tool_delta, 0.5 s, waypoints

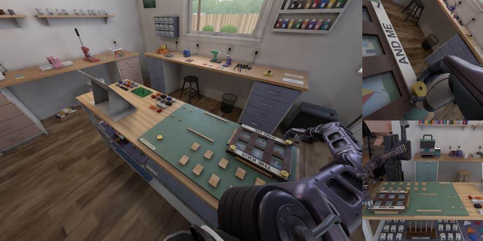R 573 509 412, 0 100 0, 10 0 99, 27, tips 13 20 105, 20 59 105, 6 59 105, -8 34 55, -18 32 50. Base. Camera 565, 0 65 76, 100 0 0

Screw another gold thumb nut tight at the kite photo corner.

R500501500500500504477t503533487i498480494m499483494r500500497l500500498 B500500500
